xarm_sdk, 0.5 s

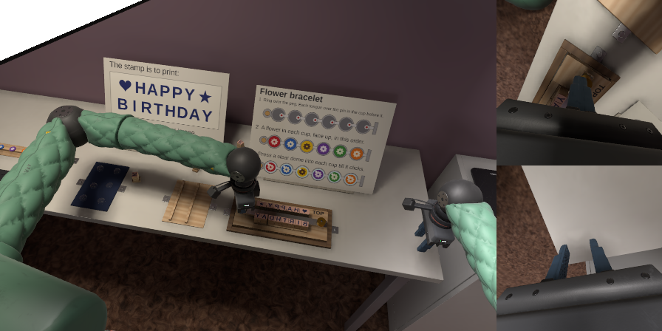R 599 -663 876, 0 0 -100, 100 7 0, 36. L 586 -159 854, 1 0 -100, 91 40 1, 0. Camera 58 -281 1724, 62 13 -78, 24 -97 3
right.set_servo_cartesian([599.1, -662.9, 875.8, -179.8, -0.1, 94.1])
right.set_gripper_position(279)
left.set_servo_cartesian([586.0, -158.9, 854.0, 179.6, 0.2, 113.8])
left.set_gripper_position(0)

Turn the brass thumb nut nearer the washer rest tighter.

right.set_servo_cartesian([599.2, -664.0, 875.3, -179.8, -0.1, 94.0])
left.set_servo_cartesian([590.7, -159.3, 860.2, 179.9, 0.4, 114.0])
left.set_gripper_position(1)
